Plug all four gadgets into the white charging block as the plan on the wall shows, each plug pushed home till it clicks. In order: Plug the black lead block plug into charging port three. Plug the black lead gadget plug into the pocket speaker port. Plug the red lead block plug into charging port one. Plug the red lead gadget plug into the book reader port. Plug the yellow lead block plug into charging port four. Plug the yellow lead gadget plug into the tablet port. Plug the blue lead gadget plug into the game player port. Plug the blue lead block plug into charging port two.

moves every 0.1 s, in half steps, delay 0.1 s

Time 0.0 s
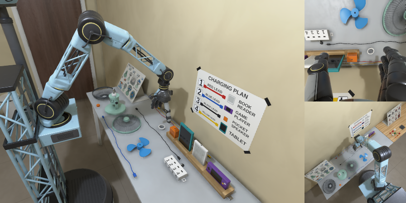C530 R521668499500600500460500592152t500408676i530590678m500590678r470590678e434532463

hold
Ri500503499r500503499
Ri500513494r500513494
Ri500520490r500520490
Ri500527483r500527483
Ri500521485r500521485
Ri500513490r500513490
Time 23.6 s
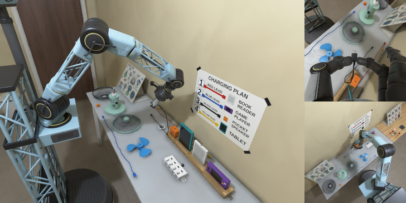C530 R507658503463583541539473588009t500481658i530595676m500513661r470594677e439537447

R503552448504490462500
R503544454504490462500
R501542457502490463500
R501538459502488463500
R500536463502488463500
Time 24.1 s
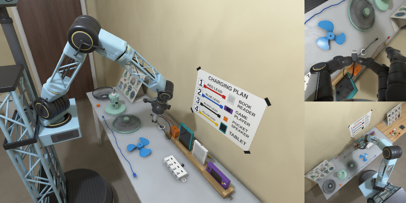C530 R509672490488590543518459590009t500481658i530595676m500513661r470594677e432534438

R499536465500490463500
R499536465500490461500
R499534465500488461500
R500536463500488463500
R500538463498490464500
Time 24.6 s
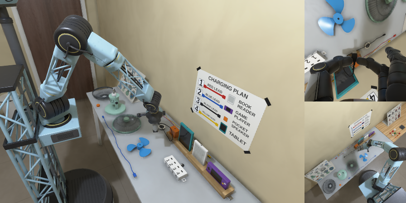C530 R510682480515589544492457590009t500481658i530595676m500513661r470594677e426535423

R501538465498490464500
R499536465496490462500
R500536463496490462500
R501536465496490462500
R501538465494490462500
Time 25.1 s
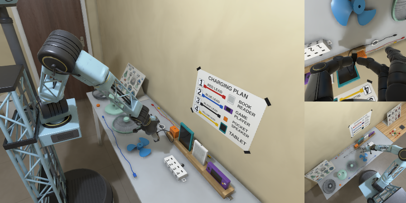C530 R510692470539581544470466589009t500481658i530595676m500513661r470594677e422550395

R504538462494492462500
R510538459494492462500
R518540451492492463500
R531538444492494463500e475608413
R548534437493496469500e476600427
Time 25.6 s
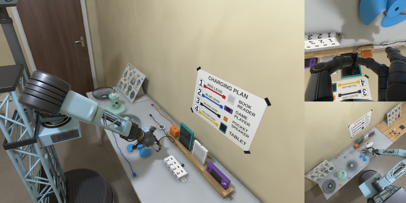C530 R514702459561567543453486587009t500481658i530595676m500513661r470594677e416576369

R561526432495496477500e479590441
R564516437497498486500e488566462
R559508451e498540480
R544502466t500517489i500499500m500474482e503522493
R530500477t500514491i500497501m500479486r500498501e503512497
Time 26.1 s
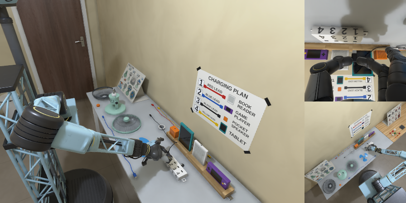C530 R530707443569559543450496586009t500481658i530595676m500513661r470594677e414591360

R516500486t500510493i500495502m500484490r500495502e502508498
Rt500509495i500498501m500486492r500497501
Ri500501500r500501500
Rr500503499
hold
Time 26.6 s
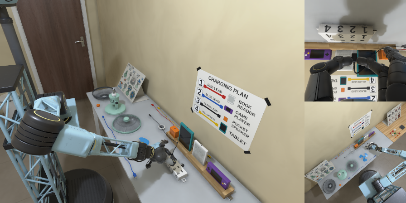C530 R533707441569559542450496587009t500481658i530592677m500513661r470592678e414592359

Ri500501499r500501499
hold
hold
R504502499500500498500
R514510489503502493500
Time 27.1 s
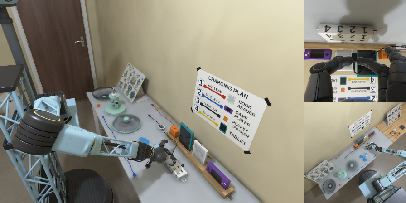C530 R533707441569559542450496587009t500481658i530593676m500513661r470594676e414593359

R526520480507502486500e480590461
R533526473511500483500t500510494i500501500m500485491r500501500e470618453
R533526475510500481500m500484491e464628456
R526522478509502484500t500512492m500481488e464616467
R519518484508502488500t500514491m500478486
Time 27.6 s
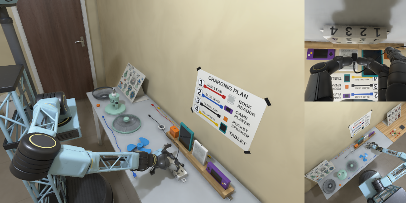C530 R541713436576546546450497587009t500481658i530595676m500513661r470595676e407620350

R512510491505500493500t500512493i500498501m500482489r500498501
Rt500509495m500486492
hold
Ri500501500r500500499
hold
